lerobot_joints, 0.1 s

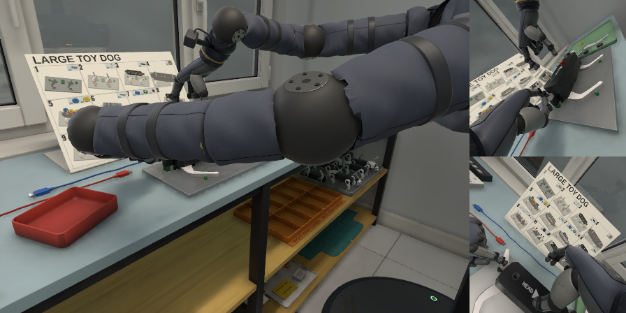R joints 82 6 -80 72 43 -91 80, 648 17 857, 0 0 -100, 96 -29 0, 72, tips 15 4 125, 24 90 125, 7 90 125, -10 40 66, -21 39 59. L joints 66 28 -66 40 128 -66 -85, 679 164 759, 10 -38 -92, -23 89 -40, 0, tips 33 -78 94, 29 -110 121, 6 -40 64, -10 -38 59, -22 -37 55. Torso joints 563. Base. Camera 337 670 1024, 27 -89 -37, -96 -29 2
{"right_j1.pos": 82.1, "right_j2.pos": 5.7, "right_j3.pos": -80.1, "right_j4.pos": 72.4, "right_j5.pos": 42.9, "right_j6.pos": -90.6, "right_j7.pos": 80.1, "right_grip.pos": 75, "right_thumb_x.pos": 14.7, "right_thumb_y.pos": 3.5, "right_thumb_z.pos": 124.5, "right_index_x.pos": 24.0, "right_index_y.pos": 90.2, "right_index_z.pos": 125.2, "right_middle_x.pos": 6.5, "right_middle_y.pos": 90.2, "right_middle_z.pos": 125.2, "right_ring_x.pos": -9.9, "right_ring_y.pos": 40.3, "right_ring_z.pos": 66.0, "right_little_x.pos": -21.0, "right_little_y.pos": 39.4, "right_little_z.pos": 59.5, "left_j1.pos": 65.9, "left_j2.pos": 28.2, "left_j3.pos": -65.5, "left_j4.pos": 40.1, "left_j5.pos": 128.1, "left_j6.pos": -65.7, "left_j7.pos": -85.4, "left_grip.pos": 0, "left_thumb_x.pos": 32.6, "left_thumb_y.pos": -78.3, "left_thumb_z.pos": 94.0, "left_index_x.pos": 28.8, "left_index_y.pos": -110.5, "left_index_z.pos": 121.2, "left_middle_x.pos": 5.7, "left_middle_y.pos": -40.0, "left_middle_z.pos": 64.0, "left_ring_x.pos": -10.0, "left_ring_y.pos": -37.9, "left_ring_z.pos": 58.7, "left_little_x.pos": -22.0, "left_little_y.pos": -37.3, "left_little_z.pos": 54.6, "t1.pos": 563.2, "forward.pos": 0.0, "left.pos": 0.0, "turn_left.pos": 0.0}

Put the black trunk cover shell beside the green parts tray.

{"right_j1.pos": 84.3, "right_j2.pos": -2.9, "right_j3.pos": -83.0, "right_j4.pos": 61.3, "right_j5.pos": 44.6, "right_j6.pos": -90.5, "right_j7.pos": 84.4, "right_grip.pos": 75, "right_thumb_x.pos": 14.7, "right_thumb_y.pos": 3.4, "right_thumb_z.pos": 124.5, "right_index_x.pos": 23.9, "right_index_y.pos": 90.4, "right_index_z.pos": 125.2, "right_middle_x.pos": 6.8, "right_middle_y.pos": 90.4, "right_middle_z.pos": 125.1, "right_ring_x.pos": -9.9, "right_ring_y.pos": 40.4, "right_ring_z.pos": 65.3, "right_little_x.pos": -20.8, "right_little_y.pos": 39.5, "right_little_z.pos": 59.4, "left_j1.pos": 66.0, "left_j2.pos": 27.8, "left_j3.pos": -66.2, "left_j4.pos": 39.6, "left_j5.pos": 127.2, "left_j6.pos": -65.6, "left_j7.pos": -85.3, "left_grip.pos": 0, "left_thumb_x.pos": 33.1, "left_thumb_y.pos": -78.5, "left_thumb_z.pos": 94.6, "left_index_x.pos": 28.0, "left_index_y.pos": -98.5, "left_index_z.pos": 125.2, "left_middle_x.pos": 5.7, "left_middle_y.pos": -40.1, "left_middle_z.pos": 63.9, "left_ring_x.pos": -10.0, "left_ring_y.pos": -37.9, "left_ring_z.pos": 58.6, "left_little_x.pos": -21.6, "left_little_y.pos": -37.9, "left_little_z.pos": 54.8, "t1.pos": 563.8, "forward.pos": 0.0, "left.pos": 0.0, "turn_left.pos": 0.0}
